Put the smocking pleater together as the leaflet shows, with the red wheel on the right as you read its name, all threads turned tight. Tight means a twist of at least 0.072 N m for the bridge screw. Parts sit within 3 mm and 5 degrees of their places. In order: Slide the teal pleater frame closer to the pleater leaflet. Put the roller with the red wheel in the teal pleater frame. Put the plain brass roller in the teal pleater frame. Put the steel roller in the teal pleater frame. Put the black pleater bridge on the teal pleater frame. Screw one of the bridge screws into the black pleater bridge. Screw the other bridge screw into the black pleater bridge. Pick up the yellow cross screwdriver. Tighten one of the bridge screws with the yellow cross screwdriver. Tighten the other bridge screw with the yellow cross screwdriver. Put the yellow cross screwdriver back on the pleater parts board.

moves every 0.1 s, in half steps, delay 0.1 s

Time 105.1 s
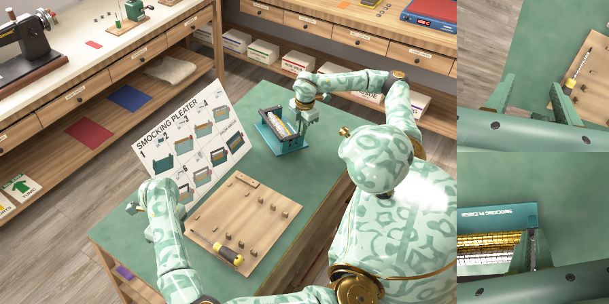C546 R556754522500600500541500409008e628702520 L453732390500600500549500587052e480686323

R497498499501624502500
R497498499503624501500
R496498500503624501500
R496498500503626501500
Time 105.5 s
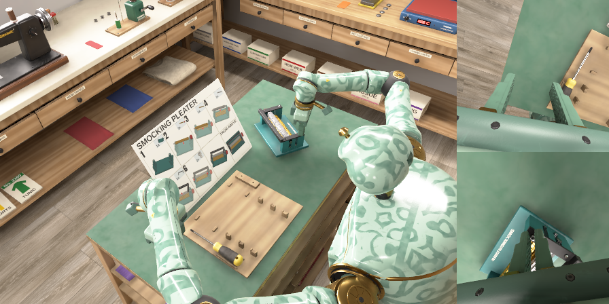C546 R556754522500600499455500411008e628702520 L453732390500600500549500587052e480686322

R497498502503624501500
R497498502501624502500
R497498502501626502500
R499498503502624499500e498498501
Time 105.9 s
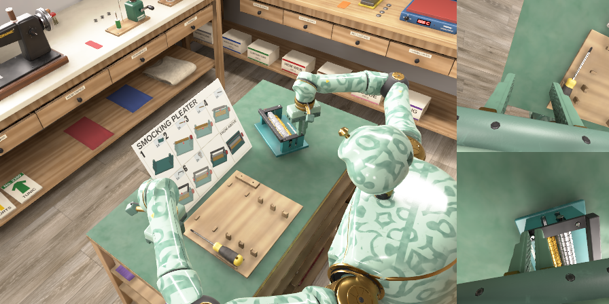C546 R556754521500600499402500480008e628704520 L453732390500600500549500587052e480686322

R499498503502626499500
R499498503502624499500
R499498503503624501500
R499498503503626501500
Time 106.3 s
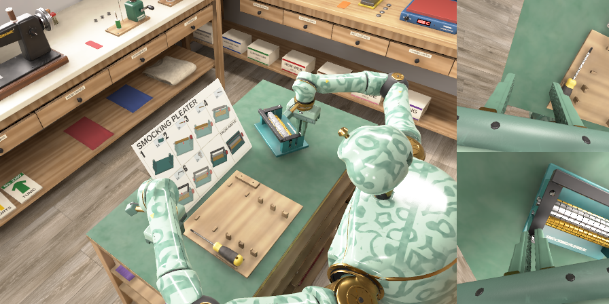C546 R555754521500600499423501564008e628704521 L453732390500600500549500587052e480686322

R501498502500626500500
R501498502500626500500
R500498500502616499500e503498501
R500498500502574499500
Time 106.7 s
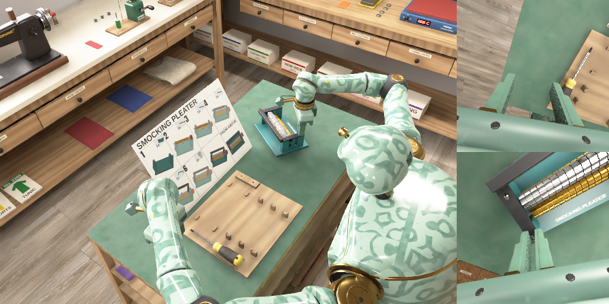C546 R555754522500600499503501600008e628706521 L453732390500600500549500587052e479686322

R500498500500528500500
hold
hold
R502498499500450500510
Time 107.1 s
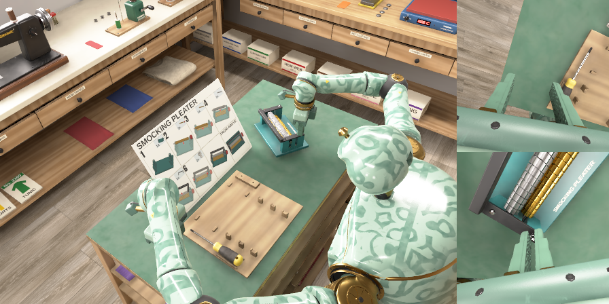C546 R555754522500600500535500594008e628705521 L453732390500600500549500587052e479686323

R502498499500400500507
R502498499500378500500
R500498500500376500500
R500500500500376500500
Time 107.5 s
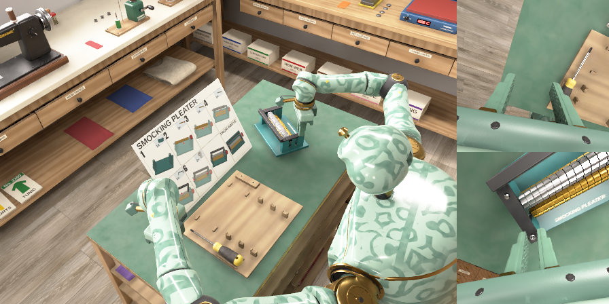C546 R555754522500600500479500598015e628705521 L453732390500600500549500587052e479686323

R502500499500376500500
R502498499500378500500e500490500
R502498499498376501500
R500498500498376501500
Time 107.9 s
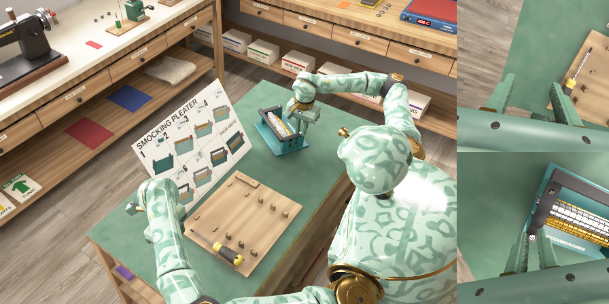C546 R555754522500600500411500545015e628704521 L453732390500600500549500587052e479686322

R500500500500378500500
R502500499500376500500
R502500499500376500500
R502498499499378503500e500490500
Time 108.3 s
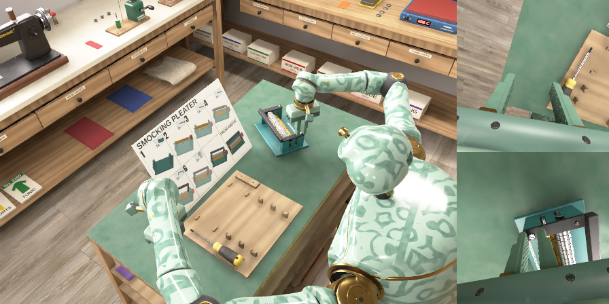C546 R555754522500600500409500457015e628703521 L453732390500600500549500587052e479686323

R500498500499378503500
R500498500500376500500
R502500499500376500500
R502498499500378500500
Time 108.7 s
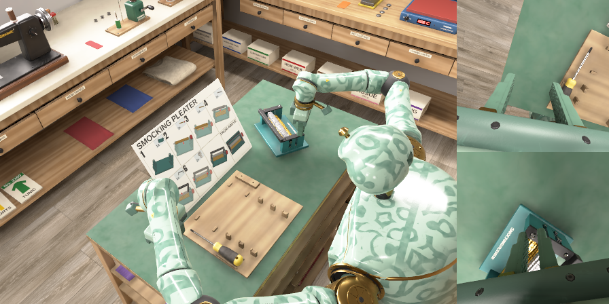C546 R555754522500600500477500403015e628702520 L453732390500600500549500587052e480686323

R502498499500376500500
R500498500500376500500
R500500500498376501500
R502500499498378501500e500490500
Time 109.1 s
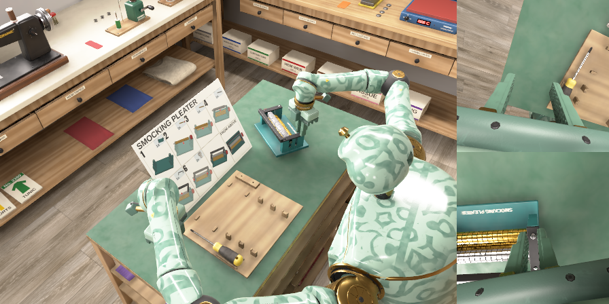C546 R555754522500600500562500421015e628702520 L453732390500600500549500587052e480686323

R502500499500378500500
R501498497500378500500
R502500499500376500500
R500498500500376500500
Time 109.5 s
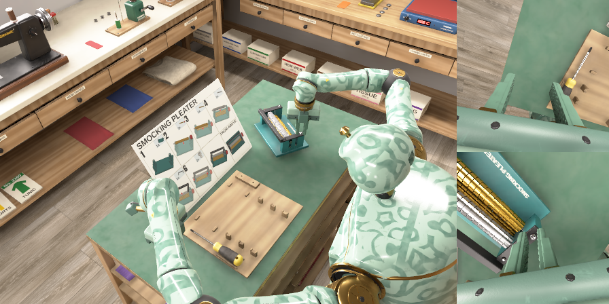C546 R555754522500600500600500498015e628700520 L453732390500600500549500587052e480686322

R500498500500384500500
R500498500500426500500
hold
R502500499500496500500
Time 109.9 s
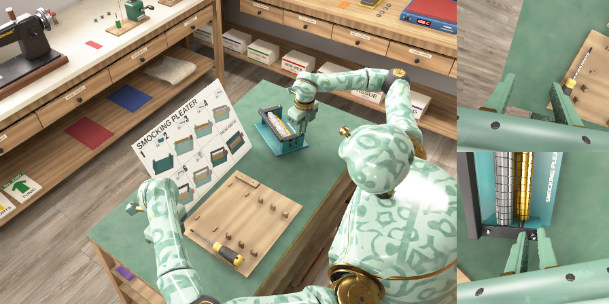C546 R555754522500600500573500568015e628700520 L453732390500600500549500587052e480686322

hold
R502500499500500500485
hold
hold
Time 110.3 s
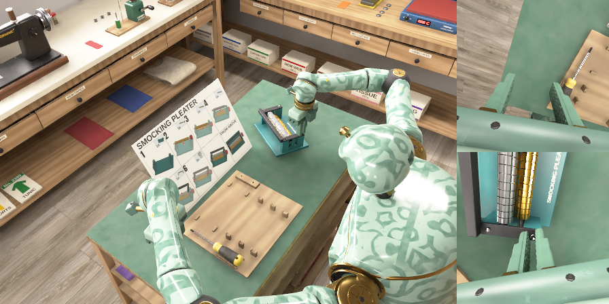C546 R555754522500600500572500569008e628700520 L453732390500600500549500587052e480686322

hold
R500498500500510500500
R500498500500550500500
R499498498500594500500
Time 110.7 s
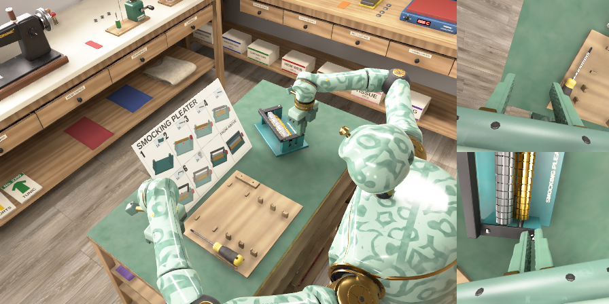C546 R555754522500600500577500564008e628700520 L453732390500600500549500587052e480686322

R499498498500618500500
R499498498500624500500e501498502
R499498498500624500500
R499498498500622500500
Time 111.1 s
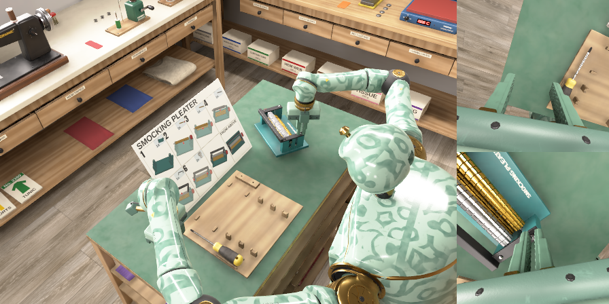C546 R555754522500600500599500486008e628700520 L453732390500600500549500587052e480686323

R499498498501624502500
R499498498501622502500
R499498498500624500500
R497498499500624500500e498500501
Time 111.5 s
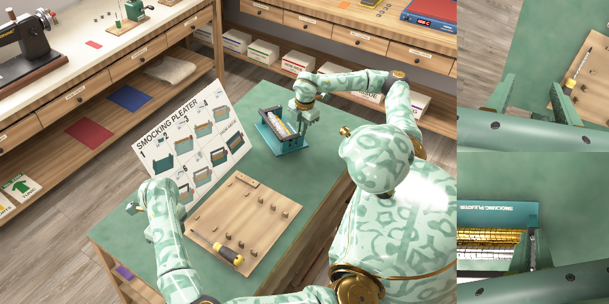C546 R556754522500600500551500414008e628702520 L453732390500600500549500587052e480686323

R497498499502624499500
R497498499502622499500
R497498499501624502500
R498498501501622502500
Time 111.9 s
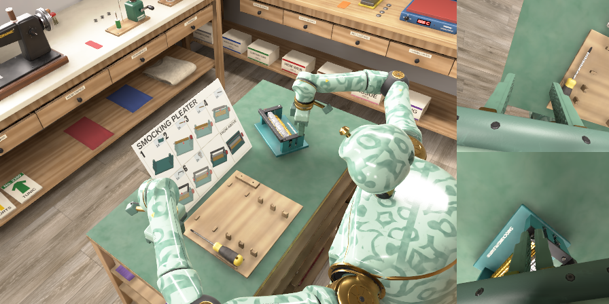C546 R556754522501600500465500406008e628702520 L453732390500600500549500587052e480686322

R498498501503624501500
R498498501502624499500e497498502
R498498501500624500500
R498498501501624502500
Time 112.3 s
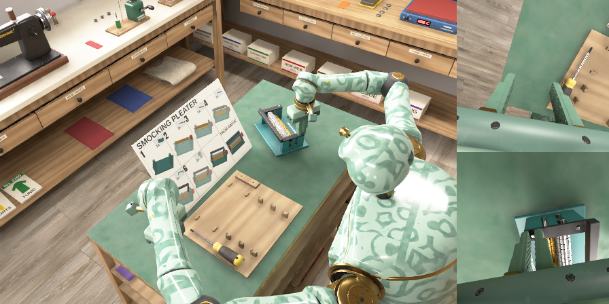C546 R555754522500600500405500469008e628703520 L453732390500600500549500587052e480686322

R498498501503624501500
R498498501502622499500
R498498501500622500500
R498498501500624500500
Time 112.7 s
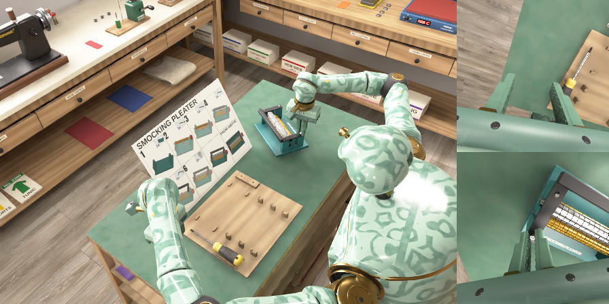C546 R555754522500600500417500555008e628704521 L453732390500600500549500587052e480686322

R500498500500624500500e500500500
R500498500502622499500
R500498500502622499500
R500498500500616500500
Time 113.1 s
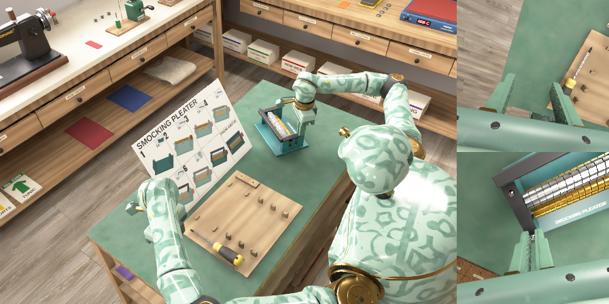C546 R555754522500600500491500600008e628705521 L453732390500600500549500587052e480686322

R500498500501574502500
R500498500501528502500
R500498500500504500500
hold
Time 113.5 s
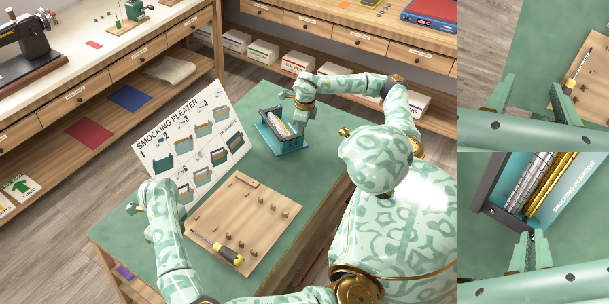C546 R555754522500600500535500594008e628706521 L453732390500600500549500587052e480686323

hold
R500498500500450500510
R500498500500400500507
R500498500500378500500e503488501
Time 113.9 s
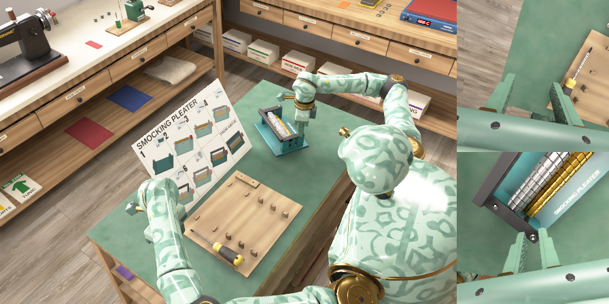C546 R555754522500600500512500599018e628706521 L453732390500600500549500587052e480686322

R502498499500376500500
R502498499500378500500
R502500499500378500500
R500500500498378501500
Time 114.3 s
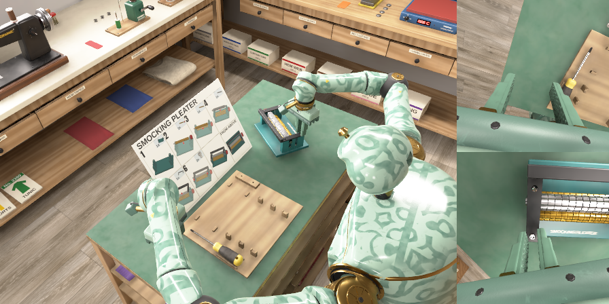C546 R555754522500600500430500571015e628704521 L453732390500600500549500587052e479686322

R500498500498376501500
R500498500500376500500
R502498499501376502500
R502500499501376502500e500490500
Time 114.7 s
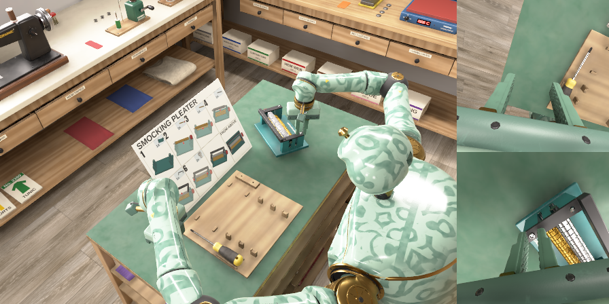C546 R555754522500600500400500490015e628704521 L453732390500600500549500587052e479686322

R502500499500376500500
R501498497500378500500
R500498500498378501500
R500498500498376501500
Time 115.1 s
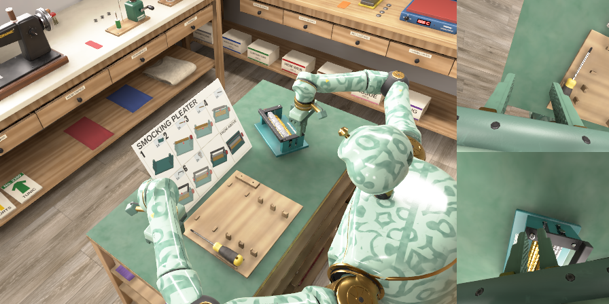C546 R555754522500600500446500416015e628702520 L453732390500600500549500587052e479686322

R502500499500376500500
R502500499500376500500
R500498500500378500500e503492501
R500498500498378501500
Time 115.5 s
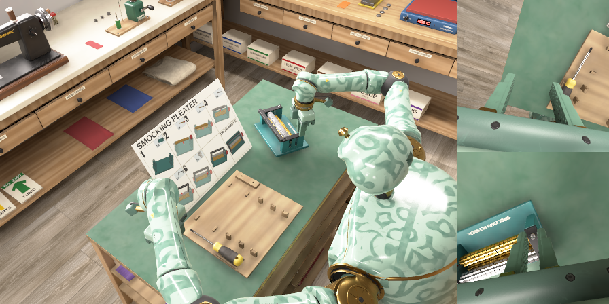C546 R555754522500600500532500405015e628702520 L453732390500600500549500587052e479686323

R502498499498378501500
R502500499500376500500
R500500500501376502500
R500500500500376500500e500492500
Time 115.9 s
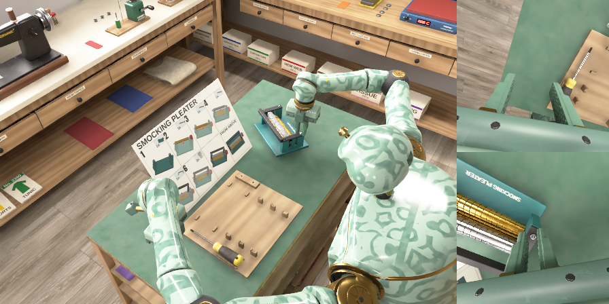C546 R555754522500600500594500466015e628701520 L453732390500600500549500587052e480686323

R502498499500378500500
R502498499500376500500
R502500499500384500500
R500500500500426500500
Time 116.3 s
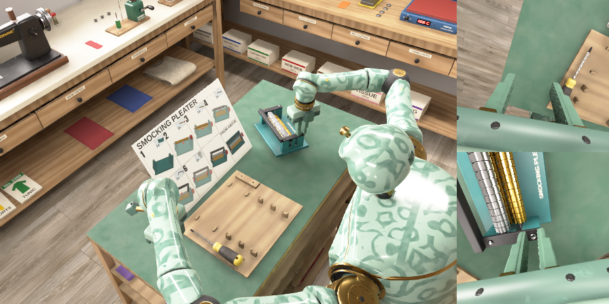C546 R555754522500600500586500552015e628700520 L453732390500600500549500587052e480686322

R500498500500472500500
R502498499
hold
R502500499500500500485
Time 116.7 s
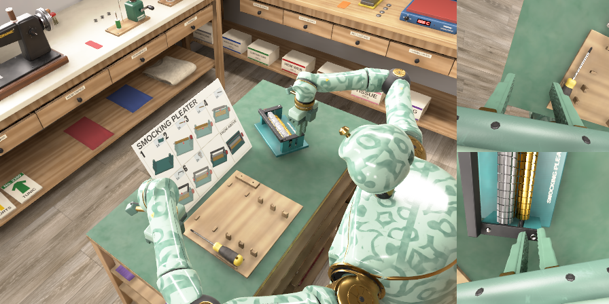C546 R555754522500600500572500569015e628700520 L453732390500600500549500587052e480686322

hold
hold
hold
R500500500500510500500
R500500500500550500500
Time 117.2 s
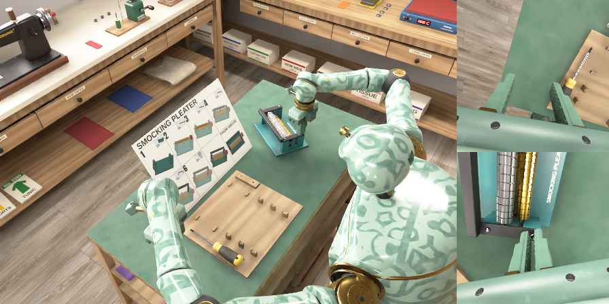C546 R555754522500600500572500569007e628700520 L453732390500600500549500587052e480686322

R500500500500594500500e498498501
R499500498500618500500 Le497506499
R499500498500624500500e499502503
R499500498500622500500
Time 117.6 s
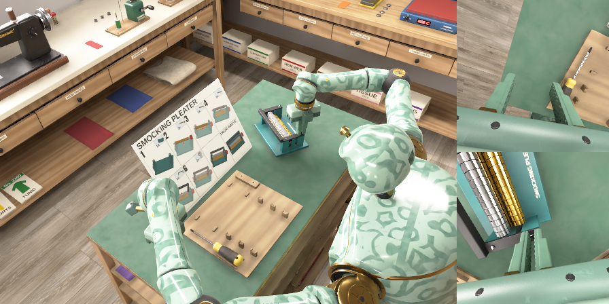C546 R555754522500600500598500519007e628700520 L453732390500600500549500587052e480686323

R499500498500622500500
R499500498501624502500
R499500498501624502500
R499500498500622500500
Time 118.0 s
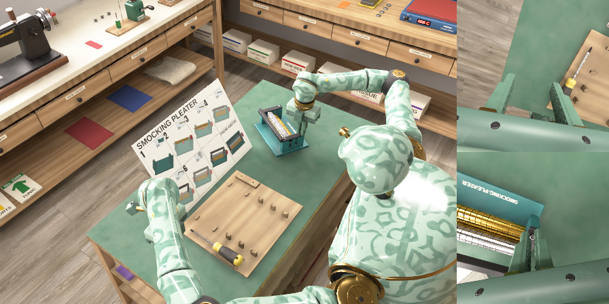C546 R556754522500600500568500427007e628702520 L453732390500600500549500587052e479687323

R497500499500622500500e498502501
R497500499500624500500
R497500499501624502500
R498500501503624501500
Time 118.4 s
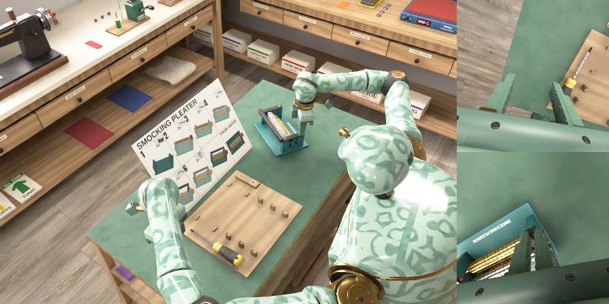C546 R556754522500600500497500400007e628702520 L453732390500600500549500587052e479687323

R498500501502624499500
R498500501500622500500e498498501
R498500501501622502500
R498500501503624501500
